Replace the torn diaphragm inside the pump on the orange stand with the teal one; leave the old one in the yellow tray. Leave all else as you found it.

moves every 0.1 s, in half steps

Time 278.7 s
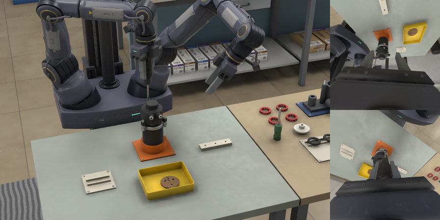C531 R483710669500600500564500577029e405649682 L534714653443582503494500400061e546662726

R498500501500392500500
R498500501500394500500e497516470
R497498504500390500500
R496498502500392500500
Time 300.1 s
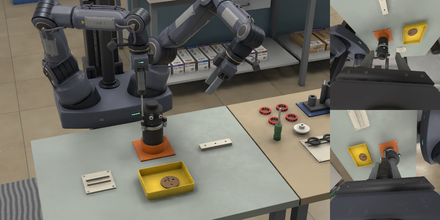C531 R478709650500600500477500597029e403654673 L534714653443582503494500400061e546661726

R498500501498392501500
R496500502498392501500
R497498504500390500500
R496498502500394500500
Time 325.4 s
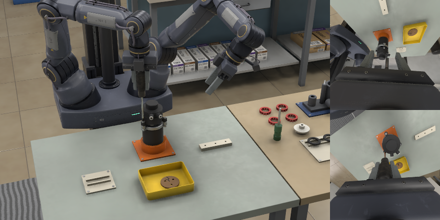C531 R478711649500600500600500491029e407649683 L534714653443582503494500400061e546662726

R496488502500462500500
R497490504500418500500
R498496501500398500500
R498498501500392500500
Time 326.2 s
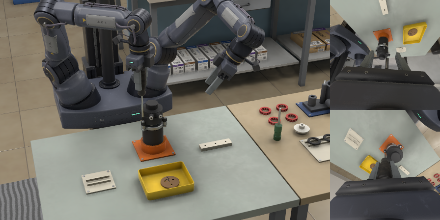C531 R478710649500600500536500593029e405652676 L534714653443582503494500400061e546661726

R496498502500394500500
R496498502500392500500
R499500503500390500500
R498500501500392500500
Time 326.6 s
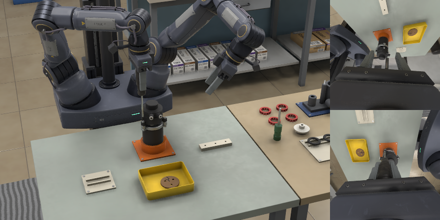C531 R478710649500600500458500591029e403655672 L534714653443582503494500400061e546661726

R496498502500394500500
R496498502499394498500
R498498501499392498500e494522474
R499500503500400500500
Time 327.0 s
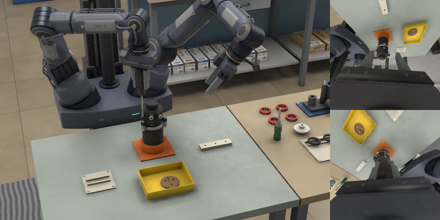C531 R478709649501600500405501532029e402658668 L534714653443582503494500400061e546661726

R496510502500438500500
R496516502500476500500
R496510502500496500500
hold
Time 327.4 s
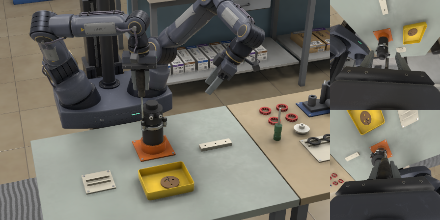C531 R478711649501600500400501504029e401660666 L534713653443582503494500400061e546661726

hold
R498508501500534500500
R498508501500566500500
R498508501500580500500
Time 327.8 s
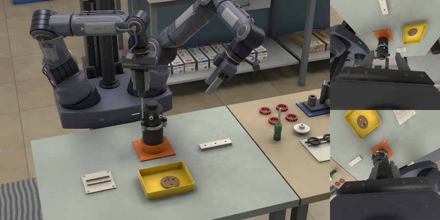C531 R478711649500600500404501526029e402659667 L534714653443582503494500400061e546661726

R498508501500582500500
R498508501500582500500
R498508501500578500500
R498508501500560500500
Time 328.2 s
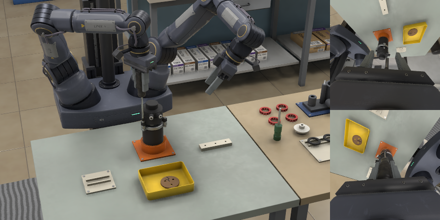C531 R478711649500600499429500571029e402656671 L534714653443582503494500400061e546662726

R498508501500540500500
R498508501500532500500e501502497
R498508501500530500500
R496508502500530500500
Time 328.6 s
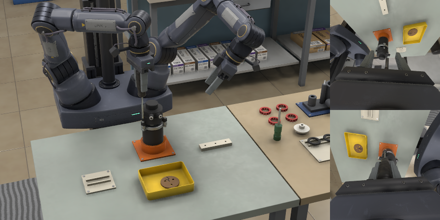C531 R478711649500600500454500589029e403656671 L534714653443582503494500400061e546661726

R496508502500530500500
R498508501500528500500
R498508501502528499500
R498508501502530499500
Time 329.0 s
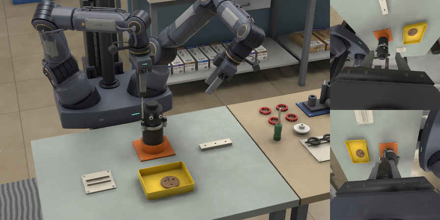C531 R478711649500600499470500595029e403655673 L534714653443582503494500400061e546661726

R496508502500530500500
R496508502500530500500
R498508501500530500500
R498508501500528500500
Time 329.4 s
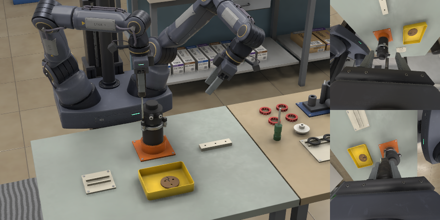C531 R478711649500600499492500600029e403654674 L534714653443582503494500400061e546661726

R498508501500530500500
R498508501500530500500
R498508501500530500500
R498498501500492500500
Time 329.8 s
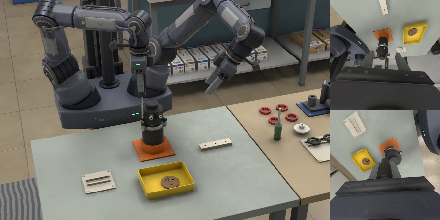C531 R478711649500600500508500600029e404653675 L534714653443582503494500400061e546661726

hold
hold
hold
hold
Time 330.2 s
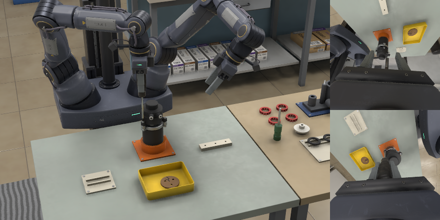C531 R478711649500600500502500600029e404653675 L534714653443582503494500400061e546661726

R496486502
R496476502499504498500 L498498501504494500500
R497480504499526498500 L496498502524464499500
R496492502500550500500 L496500502547432497500
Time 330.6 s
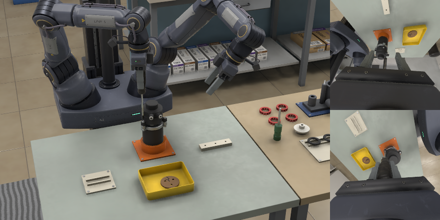C531 R478708649500600499510501599029e404653676 L534714653443582503505508400061e545661726

R496498502500560500500 L496500502558418496500
R497498499500560500500 L498498501560414495500
R495492489500544500500 L499498503558414496500
R493484477499528498500 L496498502561412497500
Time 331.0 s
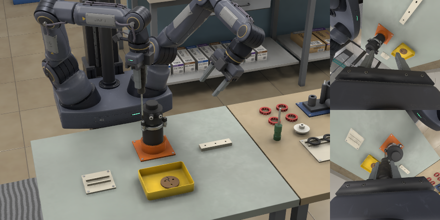C531 R478707648500600500549501587029e405651678 L534714653443582503561545434061e542659725

R490478461501524497500 L496500502559414498500
R490478452503528496500 L498498501558416496500
R493486459508528489500 L499498503558414496500
R498496470512526483500 L496498502561414497500
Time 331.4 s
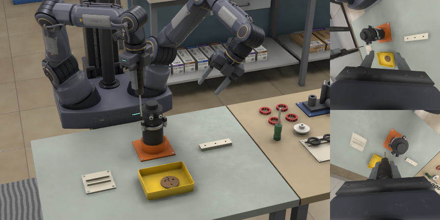C531 R477703639504600502565496576029e406653676 L534714653443582503582556507061e538657724

R504506480516522479500 L496498502561414497500
R508512485519520475500 L498498501561412497500
R507512488518520473500 L499498503558414496500
R507510488518520473500 L497498504558414496500
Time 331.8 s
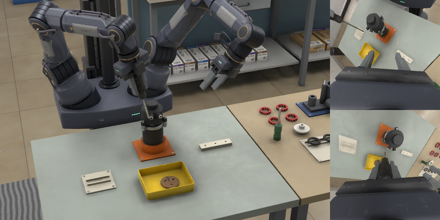C531 R478706635522597513574475563029e401655672 L534714653443582503556536575061e535656722

R507510488520520472500 L496498502561412497500
R507510488518520473500 L495498498555420500500
R509510487518520473500 L479496493533446504500
R509510487518520473500e466518481 L459490484511472508500
